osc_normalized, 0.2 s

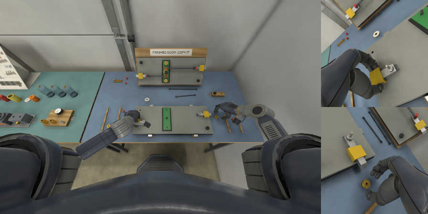R 411 -390 44, 0 0 -100, 87 50 0, 37, tips 15 21 124, 24 73 126, 7 73 125, -10 40 66, -22 39 59. L 358 146 55, 0 0 -100, -100 -1 0, 34, tips 15 -21 124, 24 -70 125, 6 -70 125, -10 -43 56, -22 -42 51. Base. Head 0 60. Camera 98 -1 692, 50 0 -87, 0 -100 0

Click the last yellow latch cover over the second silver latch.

[0.000, 0.000, 0.000, 0.000, 0.000, 0.000, 0.23, 0.000, 0.000, 0.000, 0.000, 0.000, 0.000, 0.000, 0.000, 0.000, 0.000, 0.000, 0.000, 0.000, 0.000, 0.000, -0.002, -0.002, -0.033, 0.000, 0.000, 0.000, 0.60, 0.000, 0.000, 0.000, 0.000, 0.000, 0.000, 0.000, 0.000, 0.000, 0.000, 0.000, 0.000, 0.000, 0.000, 0.000, 0.000, 0.000, 0.000, 0.000, 0.000]
